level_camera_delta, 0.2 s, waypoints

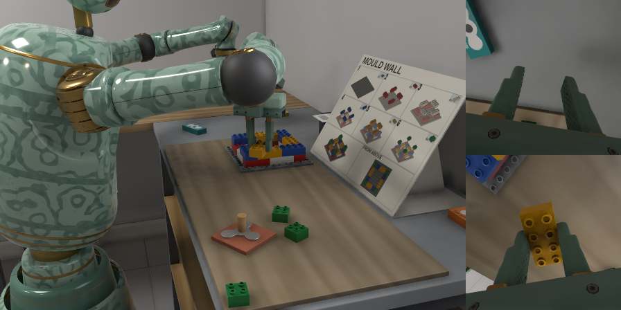R 51 356 1045, -1 100 0, 94 0 -35, 30. L -28 348 1522, 1 100 -1, 97 0 22, 41. Base. Camera 459, -1 34 94, 100 3 0

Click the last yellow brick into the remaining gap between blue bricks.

R489500554501482500471 L500499500500500500500 B500500500
